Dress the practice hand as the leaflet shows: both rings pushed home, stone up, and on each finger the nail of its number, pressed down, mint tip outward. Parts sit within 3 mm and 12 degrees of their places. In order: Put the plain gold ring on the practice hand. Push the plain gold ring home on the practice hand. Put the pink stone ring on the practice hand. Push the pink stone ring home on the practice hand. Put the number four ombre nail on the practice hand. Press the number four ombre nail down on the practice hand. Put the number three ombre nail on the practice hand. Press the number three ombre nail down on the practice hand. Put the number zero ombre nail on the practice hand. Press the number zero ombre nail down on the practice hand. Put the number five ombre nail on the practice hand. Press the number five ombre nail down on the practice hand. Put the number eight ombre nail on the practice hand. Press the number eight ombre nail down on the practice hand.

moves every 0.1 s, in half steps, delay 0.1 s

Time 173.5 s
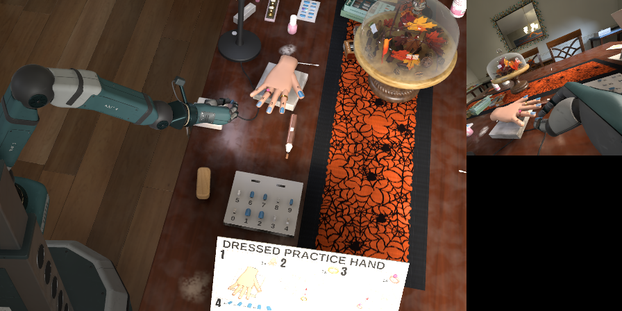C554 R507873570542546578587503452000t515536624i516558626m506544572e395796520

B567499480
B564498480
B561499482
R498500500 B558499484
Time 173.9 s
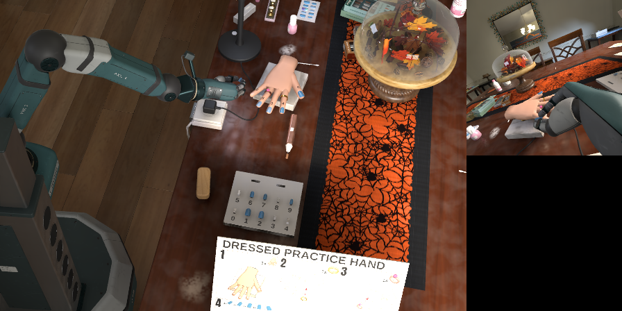C554 R514873591547546575584503446000t515536624i516558626m506544572e399796545

B554499485
R500500500 B550499485
B545499487
B540499488
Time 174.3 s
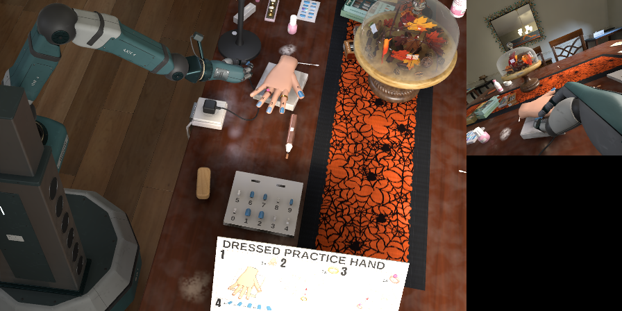C554 R518873605550546573582503443000t515536624i516558626m506544572e402796565

B535499491
B531499493
B526499494
B520500495
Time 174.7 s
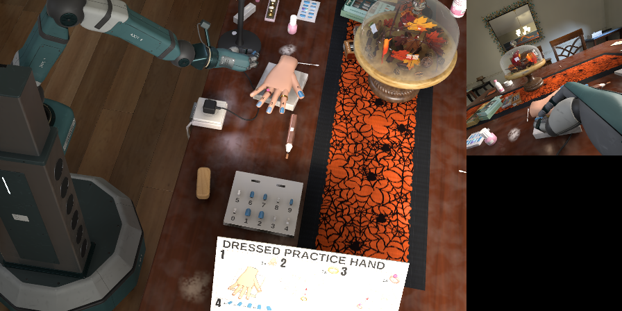C554 R522873614552547572580503440000t515536624i516558626m506544572e405796578

B514500497
B508500497
hold
hold
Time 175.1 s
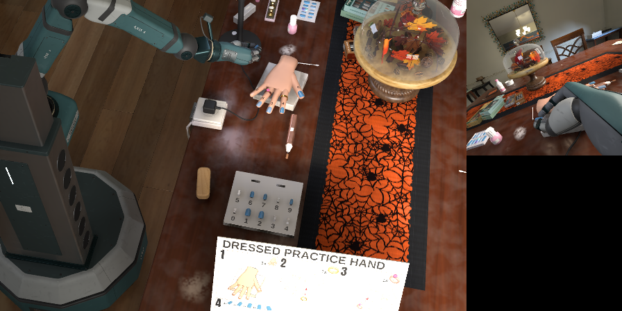C554 R524873619552546572580503440000t515536624i516558626m506544572e405796581

hold
hold
hold
hold
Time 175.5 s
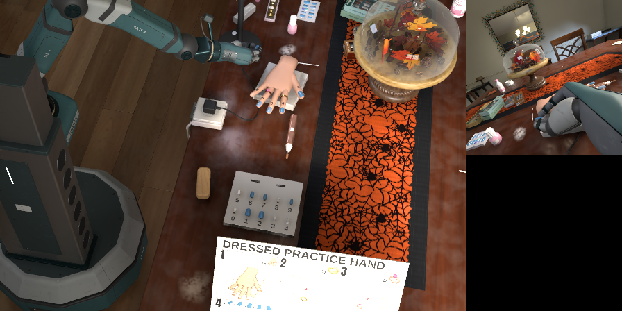C554 R524873618552546571580503440000t515536624i516558626m506544572e405796581

hold
R501500496
R497500479500504500500
R494500459500506500500
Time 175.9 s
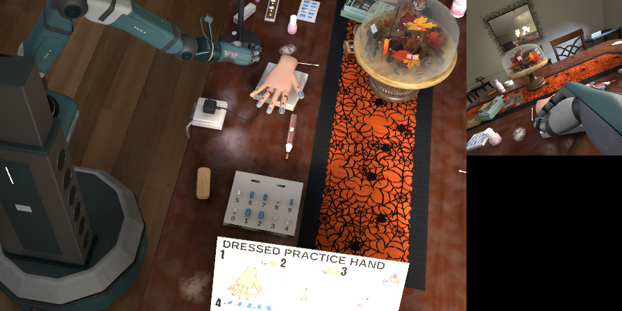C554 R524873616553546571579503439000t515536624i516558626m506544572e405796581

R491498438500510500500
R488498424500512500500
R486500415500514502500
R484500413498514502500
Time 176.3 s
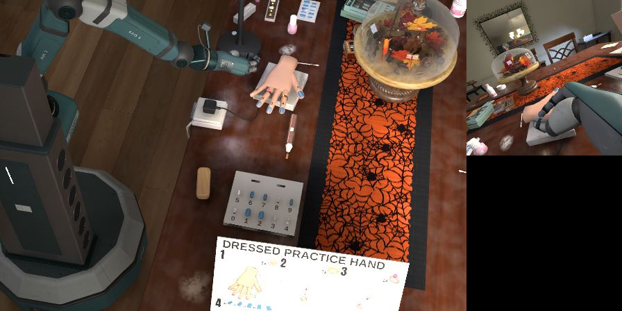C554 R522873603558546567574503433000t515536624i516558626m506544572e402793576

R481502419498514502500
R480502427500514500500
R483504437500512500500
R485506447500510500500
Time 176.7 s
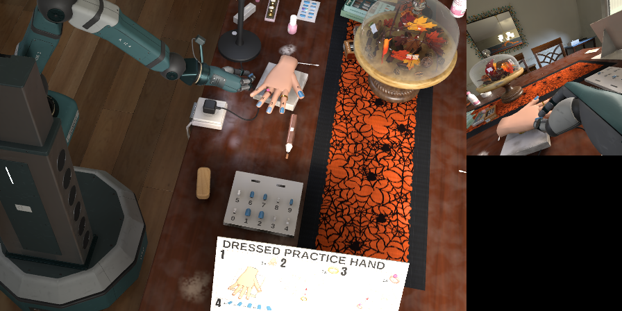C554 R517874585565547560566503425000t515536624i516558626m506544572e398792573

R487514460500508502500
R492516473
R496512485498502500500
hold
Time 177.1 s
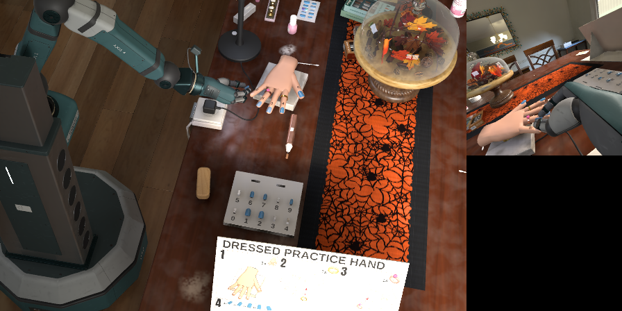C554 R515876579567548557564503423000t515536624i516558626m506544572e398792571

hold
hold
R511512508505500497500
R520524517507500493500
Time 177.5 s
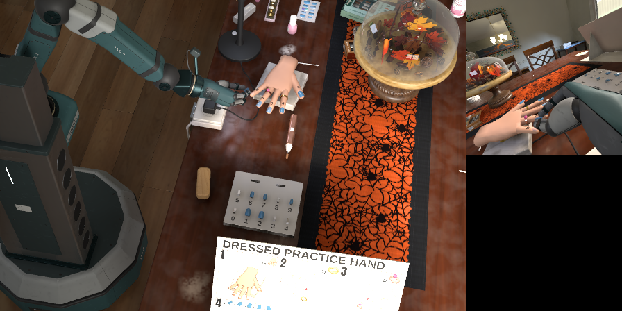C554 R516877579568547557563503423000t515536624i516558626m506544572e399792571

R522530519507498493500
R516528514505500495500
R509524507
R504520503
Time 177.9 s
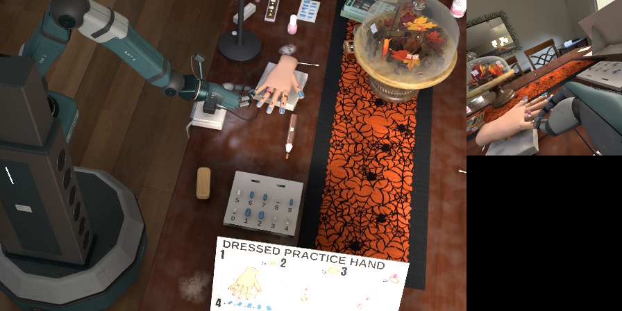C554 R520883583569542559564503423000t515536624i516558626m506544572e407796572

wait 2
R500500500
R500500500500500500500
hold
R498502500
R498504500
